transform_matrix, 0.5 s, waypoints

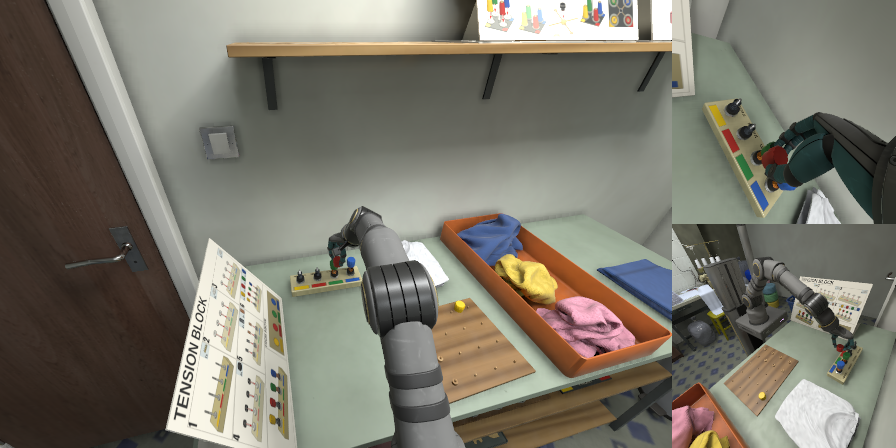R 639 -41 927, 0 0 -100, 96 27 0, 22, tips 13 21 104, 20 56 105, 5 56 105. Base. Camera 25 135 1482, 80 -22 -56, -27 -96 0
matrix: -0.265 0.964 -0.002 0.639 0.964 0.265 -0.003 -0.041 -0.002 -0.002 -1.000 0.927; gripper: 0.022; thumb: 0.013 0.021 0.104; index: 0.020 0.056 0.105; middle: 0.005 0.056 0.105
base: 0.000 0.000 0.000

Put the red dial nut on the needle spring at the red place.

matrix: -0.381 0.925 0.003 0.674 0.925 0.381 -0.004 0.018 -0.004 0.002 -1.000 0.914; gripper: 0.006; thumb: 0.013 0.033 0.101; index: 0.020 0.051 0.104; middle: 0.005 0.050 0.103
